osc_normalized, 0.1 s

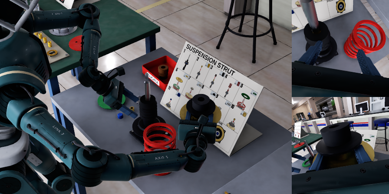R 590 -300 1084, 47 88 0, 88 -47 0, 54. L 435 -48 946, 69 -23 -69, -32 -95 -1, 82. Base. Camera 148 -1303 2022, 20 75 -63, 96 -29 -4

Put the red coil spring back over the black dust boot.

[0.000, 0.000, 0.000, 0.000, 0.000, 0.000, 0.24, 0.053, -0.135, 0.021, 0.034, 0.073, -0.001, -0.49, 0.000, 0.000, 0.000]
